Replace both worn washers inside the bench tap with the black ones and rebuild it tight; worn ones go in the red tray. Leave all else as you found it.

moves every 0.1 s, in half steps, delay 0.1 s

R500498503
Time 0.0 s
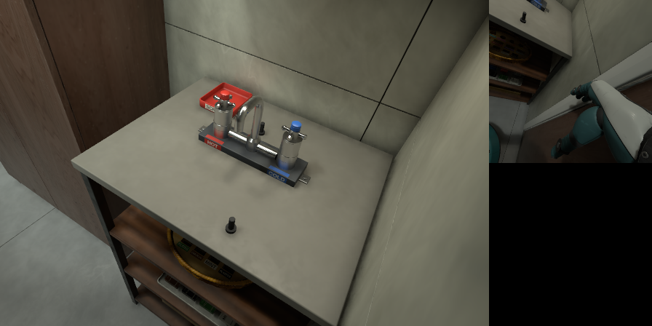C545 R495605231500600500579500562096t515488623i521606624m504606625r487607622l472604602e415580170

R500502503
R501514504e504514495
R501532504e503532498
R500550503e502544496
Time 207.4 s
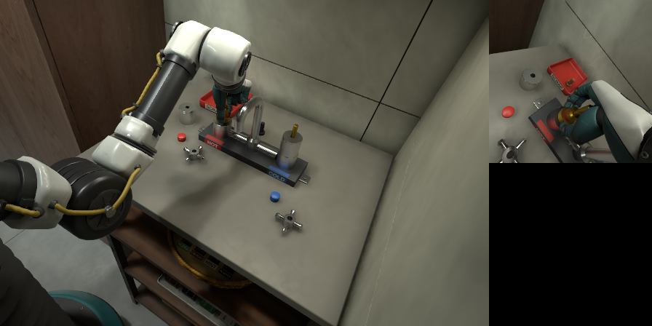C545 R498608396501600500505500600025t516526624i524567625m506566625r490540559l479540554e453590314

R500496500499398502500
R500494500501420503500t500513497i499494499m500493498
R498494499502454501500t499500500i500499500m500499500r500500501l500500501
R499496497500502500500t499498500i500502500m500502500
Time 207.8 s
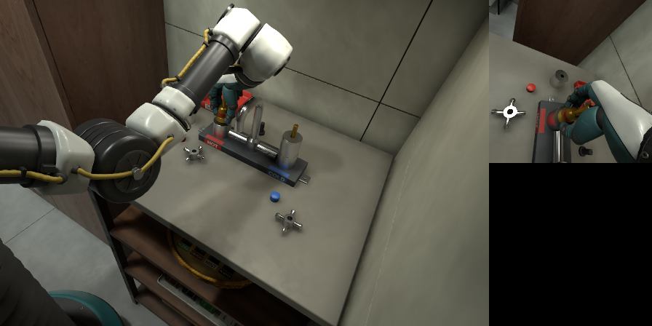C545 R498608396500600500440500580026t516526624i524567625m507566625r490541558l479541552e462576322

R499496497500550500500t499497500i500503500m500504500
R497496497500582500500
R495496498500596500500
R494496499500604500500
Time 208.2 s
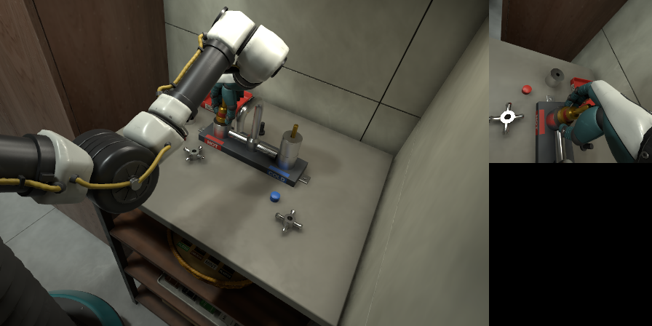C545 R498608395500600500461500592032t516523624i524571625m507570625r490541559l478541553e460582317

R496498500500604500500t500499500m500501500
R496498500500604500500r500499501
R497498501500606500500r500500503l501498503
R497498501498608499500t499499500i500501500r500500504
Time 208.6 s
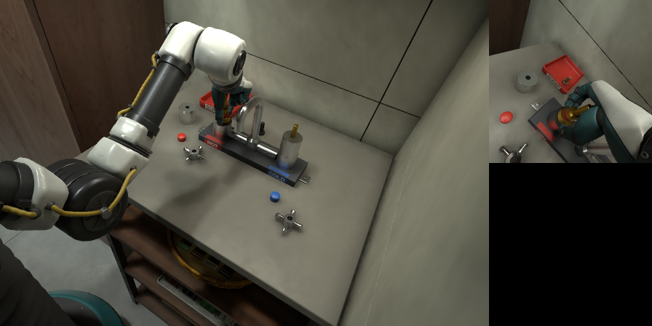C545 R498608395499600500533500594034t516522624i524571625m507571625r490541559l478541553e447593315

R497498501498606499500r500500504l500499503
R496496500498606499500r500500504
R496498500498606499500r500500502l500500502
R497496501498594499500t500505500i500496500m500495500r499500502l500500503
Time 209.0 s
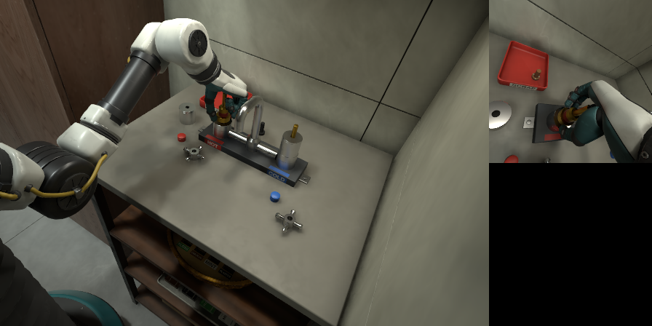C545 R498608395499600501589500546035t515521624i524572625m507572625r491540564l479539557e434593324

R497496501498560499500
R497496501498524499500i500496500m500495500r500500501
R496498498498506499500t501501500m500499500
Rt502512498i499495499m499494498r500500499l501500499
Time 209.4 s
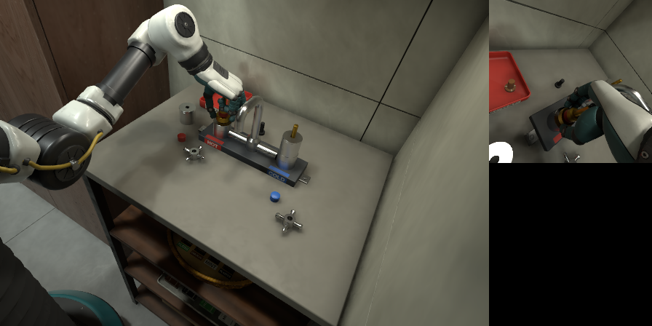C545 R498608396500600501600500502029t514524624i524568625m507568626r490540566l478539560e431587331

Rt503522494i498491498m499489496r500500497l501500497
Rt503523493i498490497m499489495
R498496499t502520494m500489496r500500497l501500497
Ri499490497r500500497l501501497
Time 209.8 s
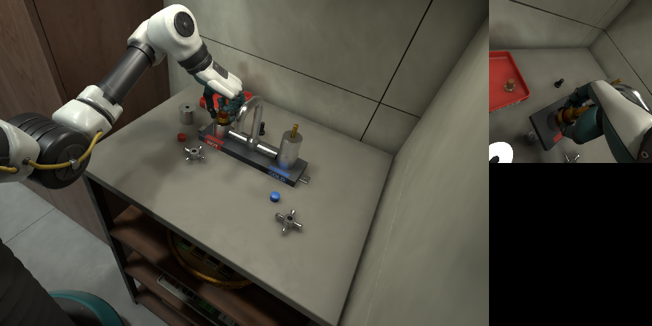C545 R497608396500600500600500502026t515526624i524567625m506567625r490540563l479539557e431587332

R498496499500488500500
R498496499500450500500r500500497l500500498
R498496499500414500500l500500498
R498496499500398500500r500501497l500500498
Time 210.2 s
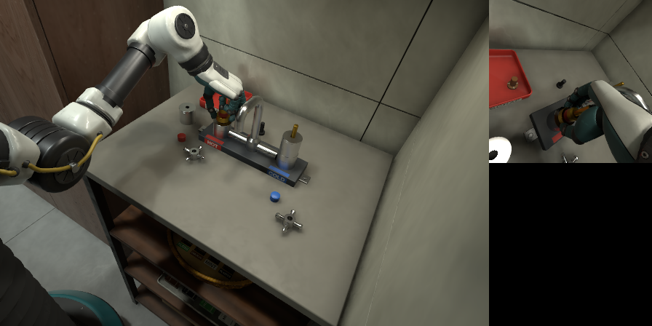C545 R497608396500600500599500515026t515526624i524567625m506566625r490540560l479540554e432589329

R498496499500396500500t501522493i498490497m500489496l500501498
R498496499500394500500t501525492i498488497m500488495
R498496499502392501500t501528491i498487497m499487495r499501499l500501499
R498496499502394501500t501528490i498487496l500501499
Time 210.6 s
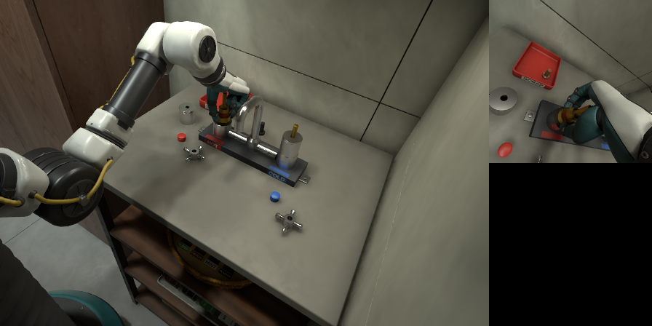C545 R498608396500600499563501578026t516526624i524567625m506566625r490541557l479541552e440594319

R498496499500394500500r500501499
R499496497500394500500i498487496r500501499
R499496497499394502500
R500496500501396503500
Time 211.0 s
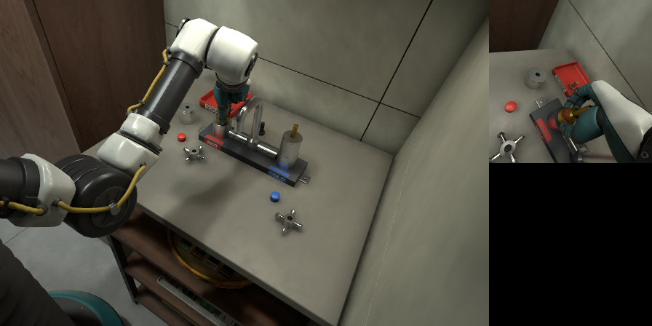C545 R498608396501600499493501600025t516526624i524567625m505566625r490542556l478541551e455588315

R500496500501408503500t500520494i499490497m500490496
R498496499502438501500t499506499i500497499m500497499
R498496499500480500500t499499500i500501500m500501500
R499496497498532499500t499497500i500503500m500504500
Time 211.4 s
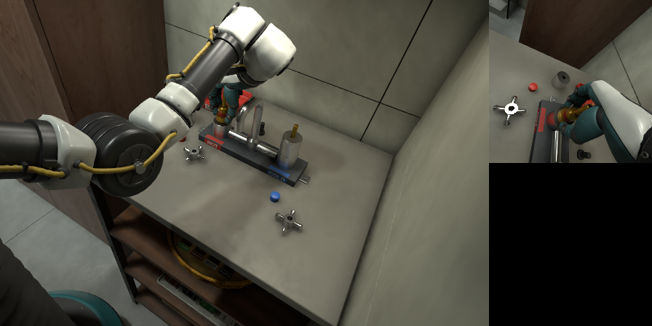C545 R498608396500600501436500577026t517526624i524567625m505566625r490542556l478542551e462575322

R497496497498572499500t499496500i499504500m500505500
R495498496500594500500
R494498499500602500500
R496496500500604500500t499499500r500500503l500500503
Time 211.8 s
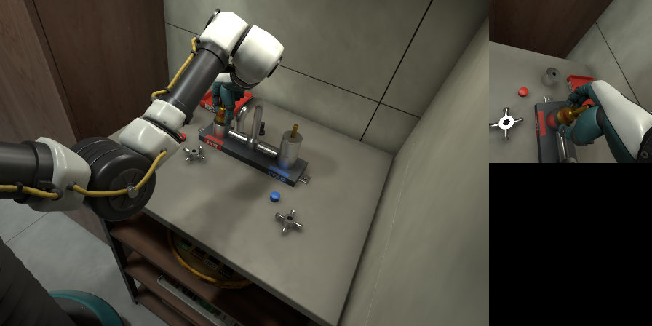C545 R498608395500600500471500596035t516522624i524572625m505571625r490542556l478542551e459585316

R495496502500606500500t499500500m501501500r500499504l500499503
R496498500500606500500r500500505l501498506
R497498501498606499500r500500504l500499503
R498498499498606499500r500500503l500500503
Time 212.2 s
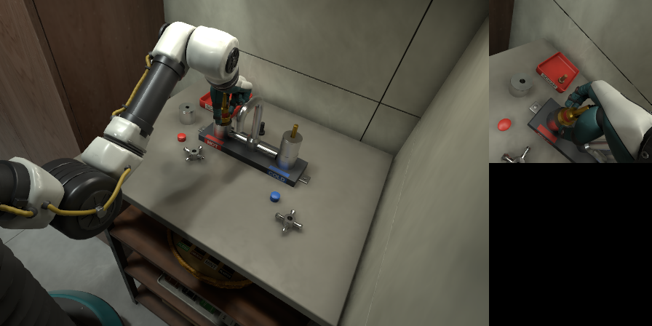C545 R497608396499600501544500590036t515521624i523572625m506572625r490542560l478540555e445594316

R497496501498606499500r500500502l500500502
R496498500498606499500r500500502
R496496500498604499500t500504500i500497500m500496500r500499503l501499502
R496496500496576498500t500505500i500496500m500495500
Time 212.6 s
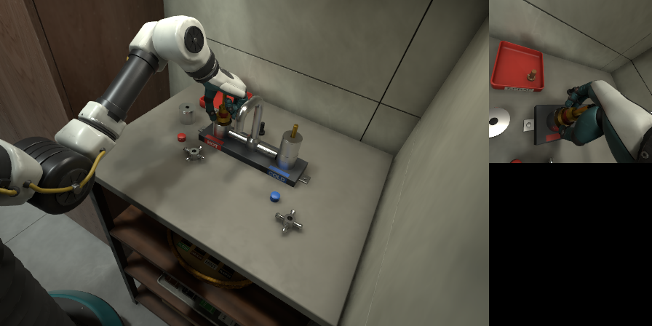C545 R498608396499600501593500536036t515521624i523572625m506572625r490542564l478540558e433592326

R497496501496536498500t500505500i500496500m500495500
R498496499498512499500t500500499i500496500m500495500
R499496497500500500500t501504499i500499500m500498499
R496496498499466502500t502516496i499495498m500494497r500500498l500500498
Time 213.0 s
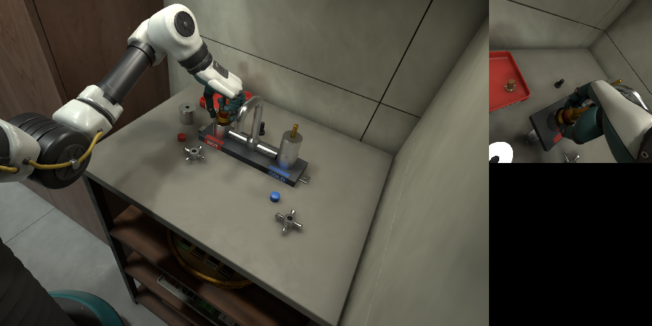C545 R498608396500600500600500502030t514523625i523568625m506568626r490541566l479539559e431587332

R496496498499426502500t503527492i499490497m499490495r500500497
R499496497500402500500t503529490i499487496m499487495l501500497
R499494497501394498500t502527491r500500497
R498494499501394498500t501527491r500500497l501501497
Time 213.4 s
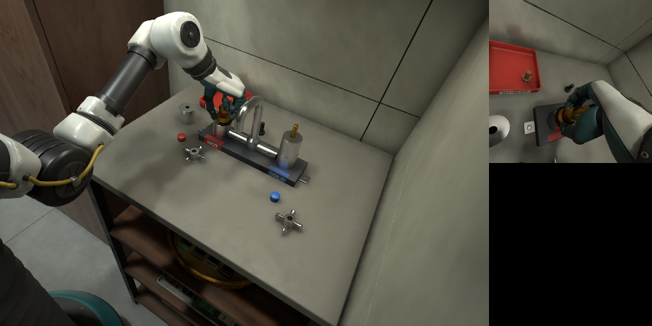C545 R497608395499600499590501543026t517527624i524567625m505567625r490541563l479539557e434592325

R500494500502394501500t500526491
R500496500502394501500r500500497l500500498
R498494499502394501500t499527491l500500498
R498496499500394500500
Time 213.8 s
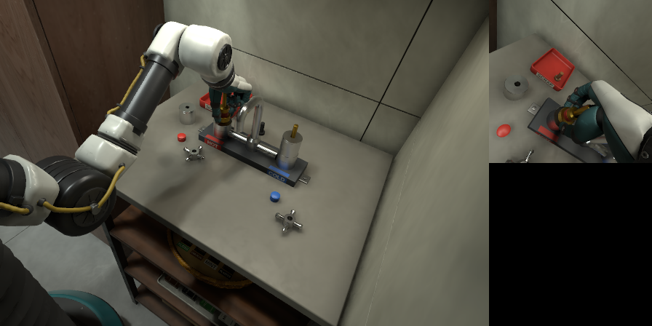C545 R498608395500600499537501593025t517527624i524567625m505566625r490541560l479540554e446593316

R500496500500394500500r500501497l500501498
R500496500501394503500
R500496500501398503500t499524492i498489497m500489496
R498494499501426503500t499511497i499495499m500495498r500500501
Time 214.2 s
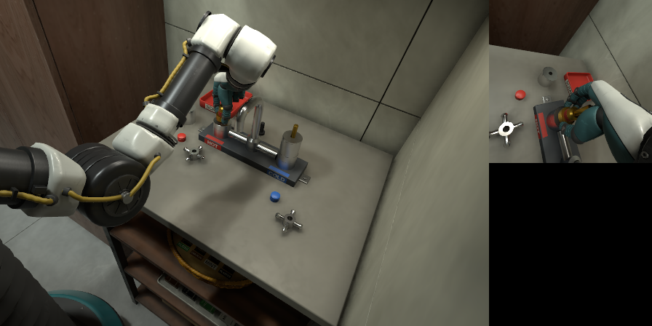C545 R498608395501600499464501593025t517527624i524567625m505566625r490541557l479540552e459583317

R498494499502462501500t500499500i500501500m500501500l500499501
R498496499500514500500t500497500i500502500m500503500r500499501
R498496499498560499500t499496500i500504500m500504500
R496496498500590500500
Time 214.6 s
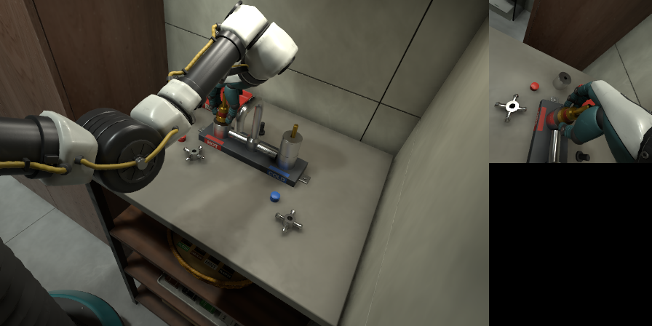C545 R498608396500600500439500579029t518525624i524569625m505568625r491541558l478540552e462576322

R495496498500600500500
R494498499500604500500t499499500i500499500r500500503l501500502
R496498500500606500500i500499500m501501500r500499504l501500505
R496496500500604500500t499499500
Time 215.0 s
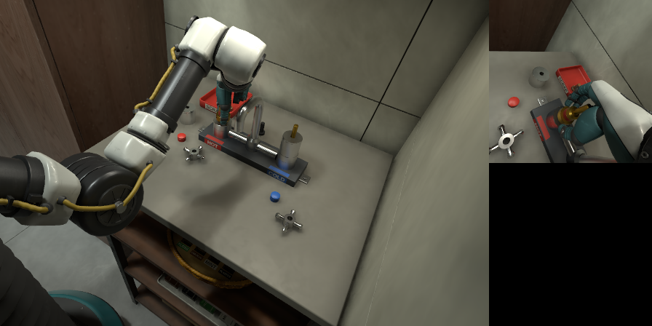C545 R498608395500600500502500600035t517522624i524572625m505571625r491540559l479539553e454589314

R497496501500606500500t499500500i500501500r500500502l500500503
R497498501498606499500t499500500r500500502l500500502
R497498501498606499500l500500502
R496496500498606499500r500500502
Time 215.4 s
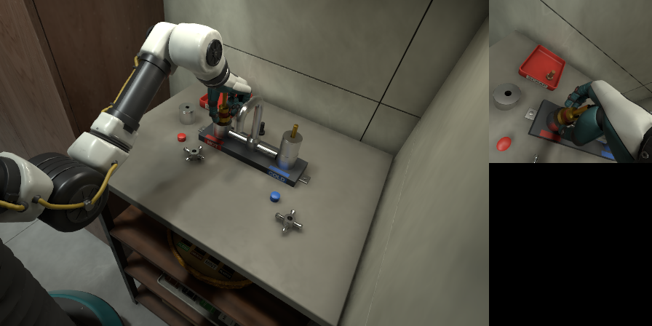C545 R498608395499600501569500572035t516522624i524572625m506572625r491540563l479539558e439594320

R496498500498606499500
R497496501496584498500t500505500i500496500m500495500r499501502
R497496501496546498500
R496496498498518499500i500496500
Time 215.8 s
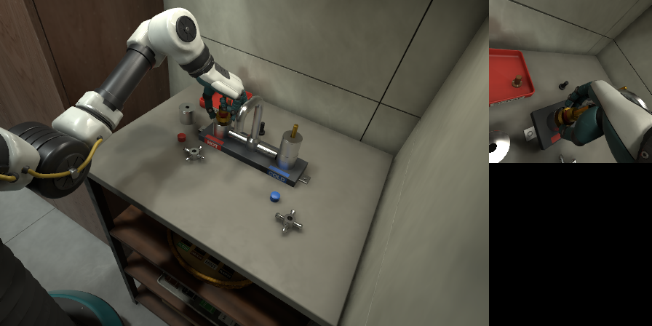C545 R498608396500600501599500511034t515523624i524571625m506571625r490540565l479539559e431588330

Rt500499500i500496500m501500500
Rt501505499i499498500m500497499
Rt501516496i498494498m500492497r500500498l500500498
Rt502521494i498492497m499490496r500500497
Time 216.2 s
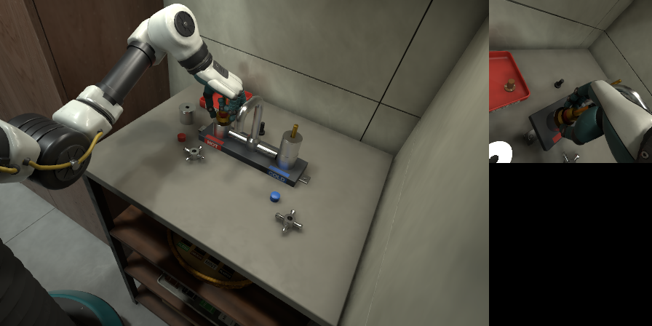C545 R497608396500600500600500503029t515524624i524568625m507568625r490540566l479539559e431587331

Rm499491497l501500497
R498496499i499491498r500500497
R498496499500478500500t502519495m500491497r500500497l501501498
R498496499500438500500l500500498
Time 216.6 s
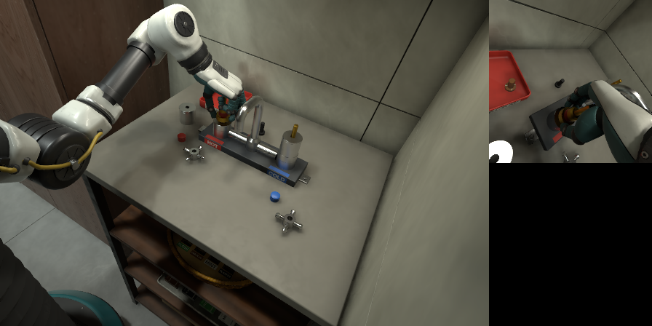C545 R497608396500600500600500504026t515526624i524568625m506567625r490540562l479540556e431587331

R499496497500408500500r500500497l500500498
R499496497500394500500
R498496499500392500500t500522493i499490497m500490496r500501497l500501498
R498496499502392501500t500524492i499488497m500489496l500501498
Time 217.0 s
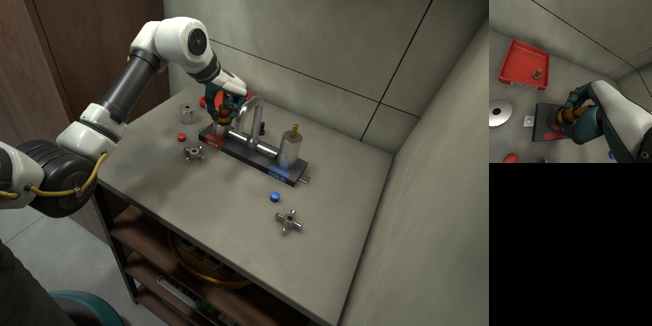C545 R497608395500600499578500563026t516526624i524568625m506567625r490540559l479540554e435593323

R498496499502394501500t500527491i498487497m500488496r500501498l500501498
R498496499500394500500r500501499
R498496499500392500500i498487496r500501499l500501499
R498496499499392502500r500501499
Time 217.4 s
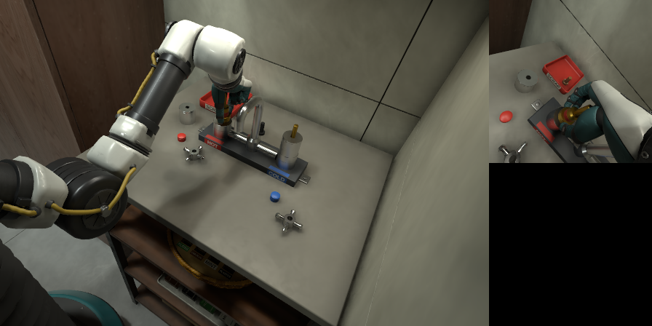C545 R498608395501600499514500599025t515526624i524567625m506567625r490541557l478541552e449592315

R498496499501394503500
R500496500501398503500
R498494499501418503500
R498490499500452500500
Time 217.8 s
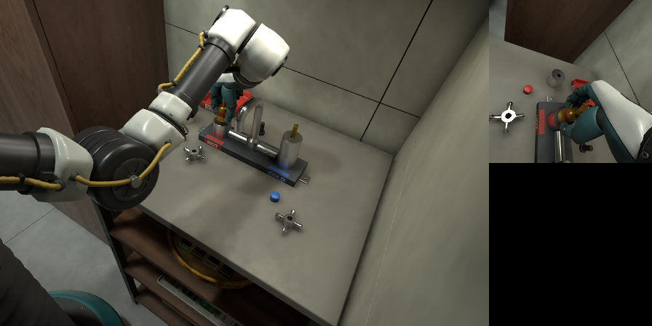C545 R498608396500600500444500583025t515526624i524567625m506567625r490542556l478542551e461580319

R496488498
R496488498500498500500
Rt501525492i498489497r499501499
Rt501518495i498492498m500491497
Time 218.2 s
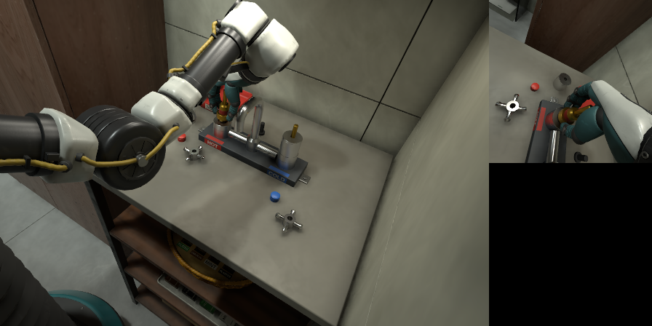C545 R498607396500600500434500575025t515527624i524567625m506567625r490542556l478542551e463574323

hold
hold
Rm500491496
hold
R494496499
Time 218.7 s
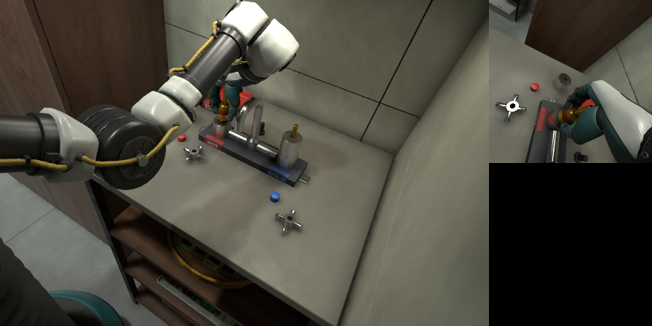C545 R498607396500600500434500575026t514526624i524567625m506567625r489543556l478542551e463574323

hold
hold
hold
R499474497
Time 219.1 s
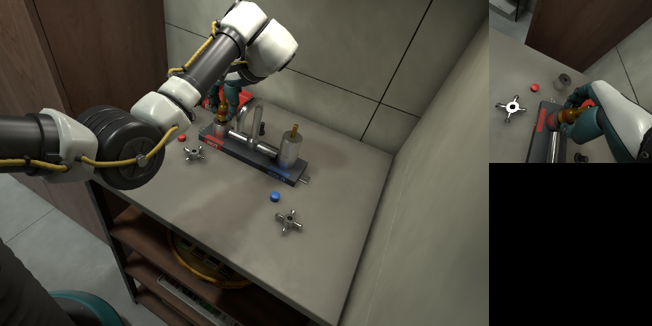C545 R497607396500600500434500575026t514526624i524567625m506567625r489543556l478542551e462574323

R499454497t501517495i499492498m500492497
R496442498500502500500
R493450497500504500500
R482470485500512500500t501518495m499491497
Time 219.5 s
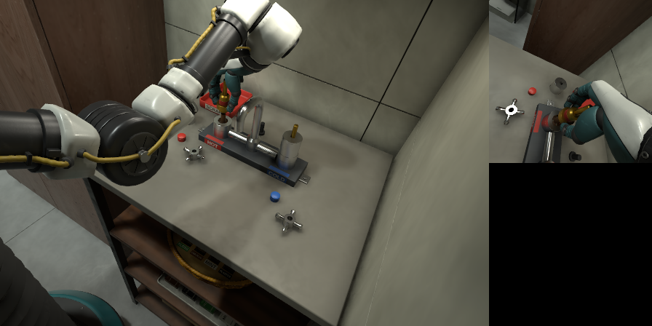C545 R497599396500600500435500576026t514526624i524567625m506567625r489543556l478542551e463572324

R467494472500520500500t501520494i498491497m499490496
R448516454500524500500t502521494i498490497
R435528444500524500500
R429536439499522502500t501520494
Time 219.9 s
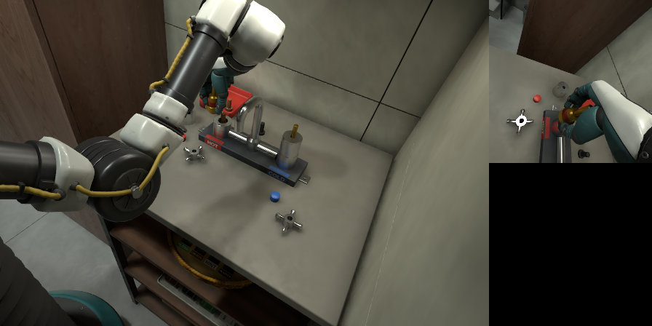C545 R490599389500600500446500584026t515526624i524567625m506567625r489543556l478542551e462581316

R428540441499520502500
R431542444500518500500
R433546445500518500500
R438550448500520500500
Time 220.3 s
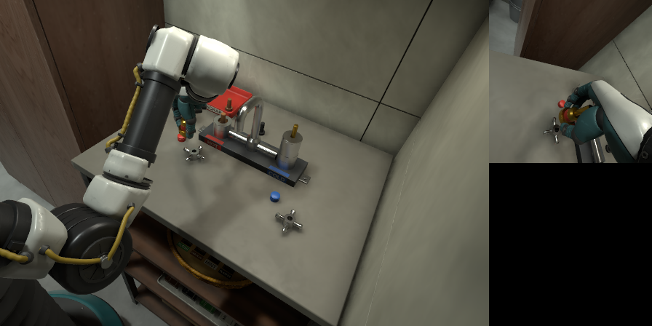C545 R476608377500600500458500591026t514526624i524567625m506567625r489543556l478542551e455597299

R445550453500522500500
R460544467498520499500
R476534480497516501500
R488524492499510502500
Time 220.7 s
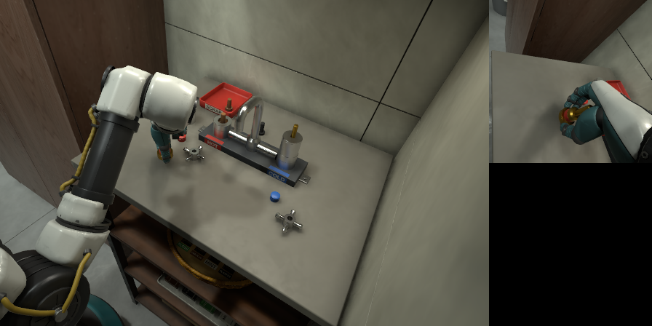C545 R467619369500600500472500596026t514526624i524567625m505567625r489543556l478542551e443606285

R495520498500504500500t501515496i499493498m500493498
R498510499501498498500t500505499i500498499m500497499
R498502499500494500500t500499500i500501500m500501500
Rt500497500i500503500m500503500
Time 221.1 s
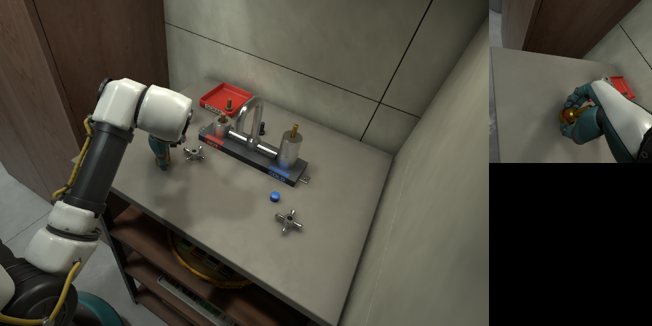C545 R466623368500600500474500597027t514525624i524568625m505568625r489543556l478542551e439608283

Rt500495500i500505500m500505500
Rt500494500i500506500m500506500r500498504l501498503
R497496501t500496500i500504500r500499503l500499503
Rt501498500m501502500r500498507l501498505
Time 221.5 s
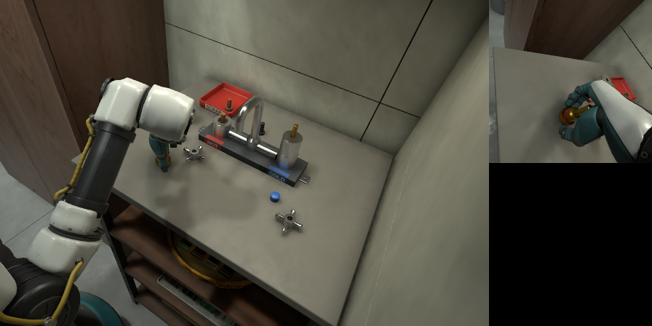C545 R466622368500600500473500596039t514520624i524574625m505574625r490541558l478541553e440607283

R497484501r500499504l500499503
R498464499
R498436499r500500502l500500502
R498412499
